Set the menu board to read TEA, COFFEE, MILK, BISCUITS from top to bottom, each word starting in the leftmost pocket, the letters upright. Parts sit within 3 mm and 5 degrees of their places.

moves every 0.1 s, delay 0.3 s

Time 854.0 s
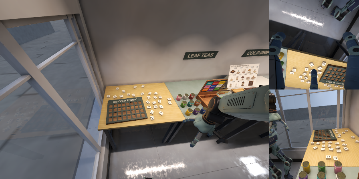C542 R590640306500600499401500511142t500418647i571541647m429541647e562515253

hold
B503502500
B511506500
B522512500
B532518500
B541523500
B548526500
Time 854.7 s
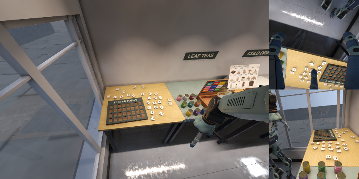C542 R590640307500600500401500511142t500418647i571541647m429541647e562515254

B553528500
B556530500
B556531500
B554530500
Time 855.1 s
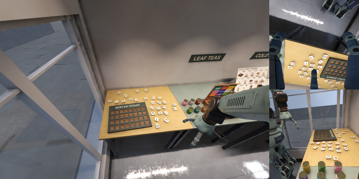C542 R590640306500600500401500511142t500418647i571541647m429541647e562515253

B550528500
B544524500
B537520500
B528515500
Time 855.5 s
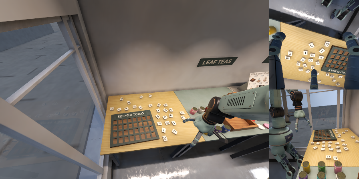C542 R591640306500600499401500511142t500418647i571541647m429541647e563515252

B517509500
hold
hold
hold
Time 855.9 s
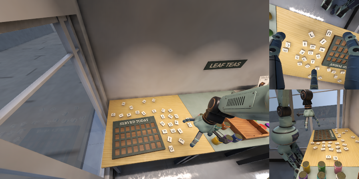C542 R591640306500600499401500511142t500418647i571541647m429541647e563515251

hold
hold
hold
hold
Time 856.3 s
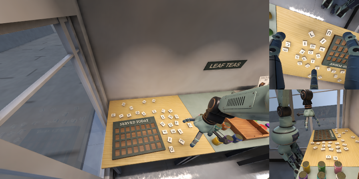C542 R590640306500600499401500511142t500418647i571541647m429541647e562515253

hold
R500502500
R500508499e500508500
R500516498e498518498
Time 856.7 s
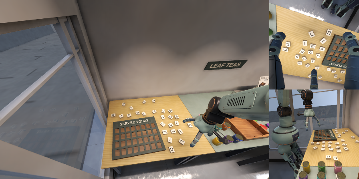C542 R590640306500600499401500511142t500418647i571541647m429541647e562515253

R499522497e498525498
R499524499500500500500e499525500
R500523501e500524501
R501520502e499522499
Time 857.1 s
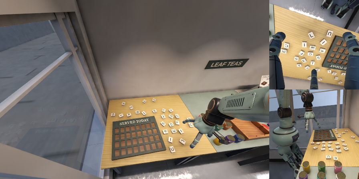C542 R590641305500600499401500511142t500418647i571541647m429541647e562516252

R501518501e499521498
R500517500e499520498
R500518501e499519499
R500520501e499520500
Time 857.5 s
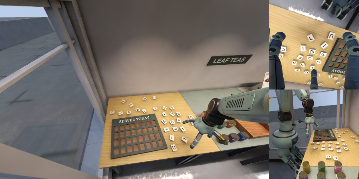C542 R590641305500600499401500511142t500418647i571541647m429541647e562516252

R500519501e499519499
R500519501e499519499
R500516501e498519497
R500509500e498512496
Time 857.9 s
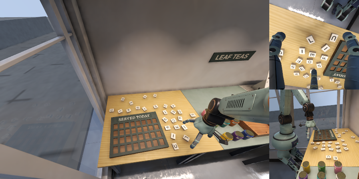C542 R590641305500600499401500511142t500418647i571541647m429541647e562516251

R500503500501500500500
hold
hold
hold
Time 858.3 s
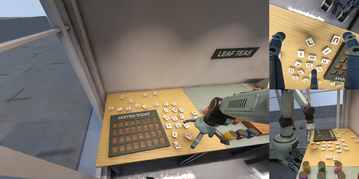C542 R590639304500600499401500511142t500418647i571541647m429541647e561516250

hold
R498501504t500511500i491495500m509495500
R496502509500501500500t500512500i490494500m510494500
R494504515t500510499i491495499m509495499
R493504519500501500500t500507499i491495499m509495499
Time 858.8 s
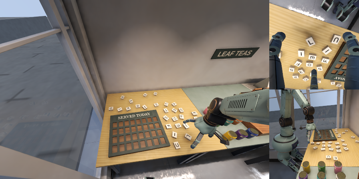C542 R590640305500600500401500511142t500419647i570541647m430541647e561516250

R492503520500502500500t500506500i490494500m510494500
R492503519t500506500i489494500m511494500
R492502520500501500500t500506500i489494500m511494500
R493502520500502500500t500507500i490494500m510494500
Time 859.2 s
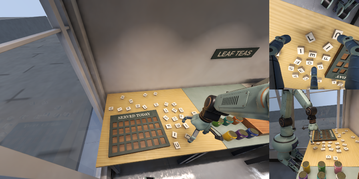C542 R588641310500600499401500512119t500432646i558534647m442534647e562518254

R492501520t500508500i490494500m510494500
R492501520501501500500t500508500i490494500m510494500
R492501520501501500500t500509500i490494500m510494500
R493501520500502500500t500509500i490494500m510494500
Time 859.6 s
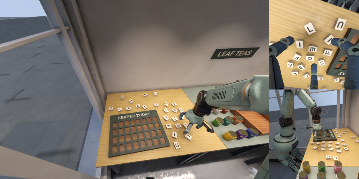C542 R584642320500600499401500515090t500441646i544525647m456525647e562521261

R493501520t500511500i490494500m510494500
R492502520500501501500t500512500i496497500m505498500
R492502519501502501500t500512500i496498500m505498500
R492503520501502500500t500512500i497499500
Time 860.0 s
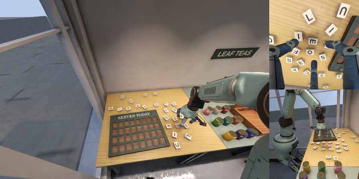C542 R581643329500600499401501517064t500453647i532518647m468518647e562524266

R492504520t500507498i488493496m512493496
R492504520500501500500t500504500i499499500m501499500
R493505519500502500500t500509497i489494496m511493496
R493506520t500519493i480489489m520488489
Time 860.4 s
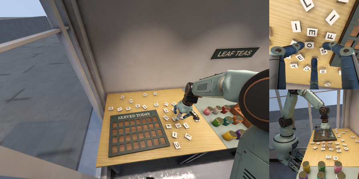C542 R577644338500600499402500520045t500468646i526515647m474515647e562528272

R492508520501501500500t500498501i504503501m495503501
R492510520501502500500i512507505
R493511520
R492513521500501500500
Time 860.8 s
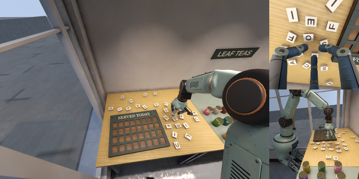C542 R574646347500600499402500521011t500482642i510506640m490506640e561533279

R492515521500502500500m498501501
R492515520
R494513516501501500500
R495512513501501500500
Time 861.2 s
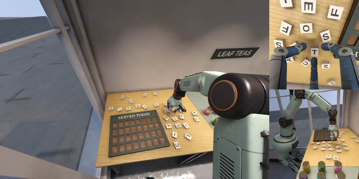C542 R571651355500600499403500523042t500470646i525515646m475515646e561538284

R496508510
R497505506
R499503502
hold
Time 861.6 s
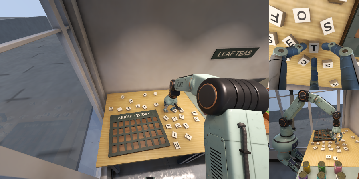C542 R568657362500600499403500526043t500470646i525515647m475515646e560545291

hold
R501509501
R502517501
R501516501
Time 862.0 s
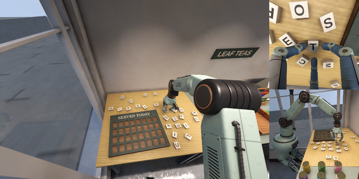C542 R567658364500600500403500526043t500470646i525515647m475515646e560547292

R500511500
R500505500
hold
hold
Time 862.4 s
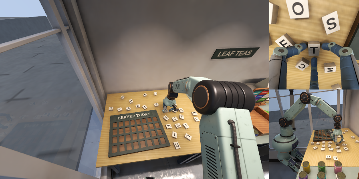C542 R567664364500600500403500526043t500470646i525515647m475515646e560550294

hold
Rt500505500i496497500m504497500
hold
Rt500505500i496497500m504498500
Rt500505500i495497500m504498500
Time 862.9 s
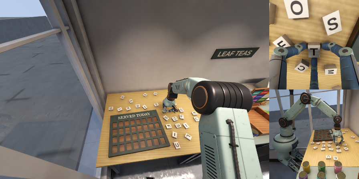C542 R567665364500600500403500526041t500471646i525514647m475514647e560550294

Rt500501499i497499499m502499499
R500501500t500504498i493496497m506496497
Rt500507497i490494495m510494495
Rt500508497
R500494500
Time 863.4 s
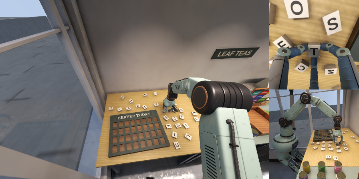C542 R567664364500600500403500526034t500475647i522513647m478513647e560550294

R500482500
R495475498500505500500i491494496
R485475495500513501500t500508497
R472479491500524501500m509495496
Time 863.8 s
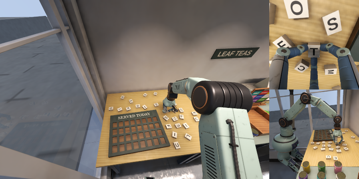C542 R567663364500600500403500526032t500476646i520512646m480511646e560548293

R459486487499536500500
R451492484499543500500
R449496483500545500500
R449498483500545501500
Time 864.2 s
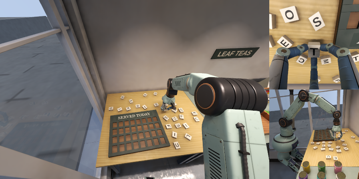C542 R558653361500600500414500551031t500476646i520512646m480511646e555541288

R449499483500546501500
R450499484500545501500
R450499484499545501500
R450499484499545502500
